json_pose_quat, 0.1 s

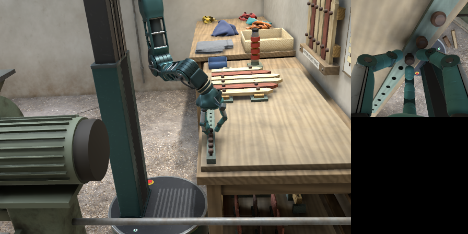R 308 -270 828, -1 0 -100, -100 -1 1, 27, tips 0 -22 153, 19 11 153, -19 11 153. Base. Camera 347 -1400 1401, -13 90 -42, 99 11 -9
{"arm": {"position": [0.308, -0.270, 0.828], "rotation": [0.002, 0.712, -0.702, -0.004], "gripper": 0.027, "thumb": [0.000, -0.022, 0.153], "index": [0.019, 0.011, 0.153], "middle": [-0.019, 0.011, 0.153]}, "base": [0.000, 0.000, 0.000]}

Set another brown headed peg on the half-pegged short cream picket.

{"arm": {"position": [0.308, -0.271, 0.826], "rotation": [0.002, 0.712, -0.702, -0.003], "gripper": 0.017, "thumb": [0.000, -0.017, 0.153], "index": [0.015, 0.008, 0.153], "middle": [-0.014, 0.008, 0.153]}}
